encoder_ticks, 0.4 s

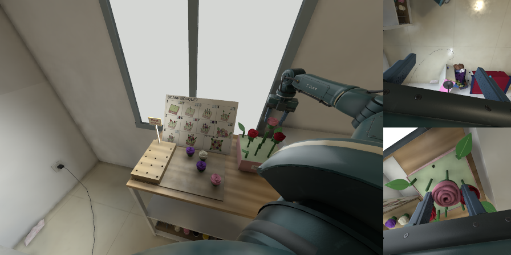R joints 70 94 -71 67 -88 90 36, 311 -689 225, 0 1 -100, -89 -46 0, 52. L joints 121 87 -89 133 115 -112 79, 269 337 359, 0 -1 -100, -48 88 -1, 110. Torso joints 413. Base. Head -36 37. Camera 100 -51 595, 65 -46 -60, -58 -81 0
2839,3115,1245,2811,1048,3071,2457,52,3430,3043,1036,3558,3353,774,2943,110,413,0,0,2048,1643,2470

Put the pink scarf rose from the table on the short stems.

2823,3114,1228,2813,1056,3037,2458,42,3429,3042,1036,3558,3353,774,2943,110,413,0,0,2048,1644,2470
